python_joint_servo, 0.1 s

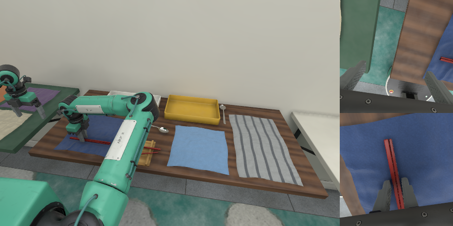R joints 103 11 -106 92 -78 77 -8, 555 41 19, 0 -1 -100, 100 -7 0, 20. L joints 102 52 -87 105 -80 100 -126, 560 268 143, 0 0 -100, 0 -100 0, 110. Torso joints 471. Base. Camera -41 -431 698, 78 4 -62, 8 -100 4
right.servo_j([1.790, 0.192, -1.846, 1.611, -1.360, 1.340, -0.142])
right.gripper.move(0.020)
left.servo_j([1.778, 0.902, -1.518, 1.833, -1.391, 1.743, -2.190])
left.gripper.move(0.110)
torso.move(0.471)
base.move(0.000, 0.000, 0.000)

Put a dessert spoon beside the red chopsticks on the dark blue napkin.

right.servo_j([1.799, 0.193, -1.838, 1.611, -1.352, 1.350, -0.142])
